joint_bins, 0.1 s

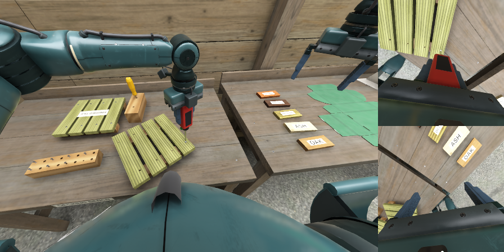R joints 121 72 -98 89 -80 111 -121, 419 -443 318, 1 1 -100, -64 -77 -1, 110. L joints 105 8 -98 89 103 -85 108, 431 -34 198, 3 1 -100, 49 -87 1, 42. Torso joints 336. Base. Camera 106 -9 504, 67 -8 -73, -12 -99 0

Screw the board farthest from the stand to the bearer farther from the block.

128 128 128 128 128 128 128 255 128 128 128 128 128 128 128 74 128 128 128 128
